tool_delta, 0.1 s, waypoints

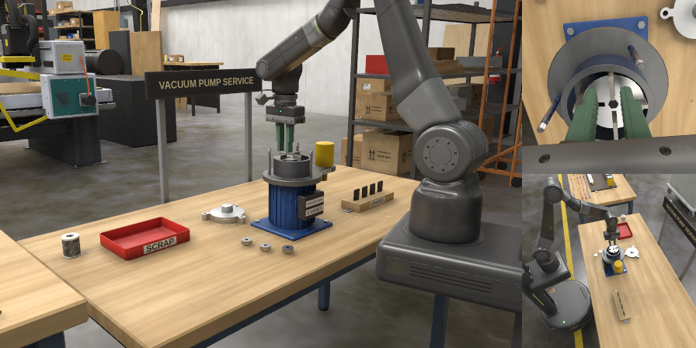R 69 268 1341, 1 100 0, -70 1 71, 22. Base. Camera 514, 0 25 97, 100 0 0

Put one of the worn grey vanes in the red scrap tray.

R503504519500500500500 B500501500
